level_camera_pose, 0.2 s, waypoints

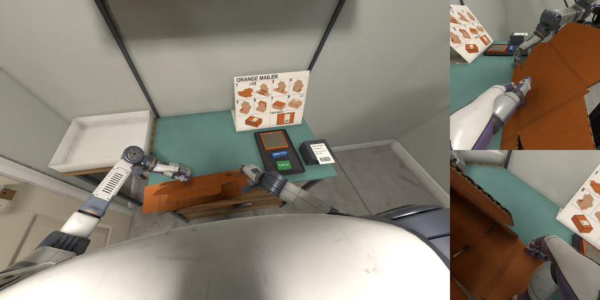R 95 700 274, -17 99 -3, -34 -3 94, 85, tips 13 -5 124, 21 96 125, 5 94 124, -12 98 121, -28 98 106. L -207 651 229, 27 81 -52, -89 0 -46, 0, tips 65 -95 80, 23 -80 105, 5 -84 111, -13 -79 106, -31 -68 91. Base. Head -9 57. Camera 1567, 0 84 54, 100 0 0
R524675318483599497466497594085t500500500i500500500m500500500r500500500l500500500 L448663307527581448411500454000t500500500i500500500m500500500r500500500l500500500 B500500500 E500500

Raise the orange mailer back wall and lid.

R524679318483598497467497594083t501505501m499502501r500500501l500499500 L448663308526581448411499454000i500499500 B500499500
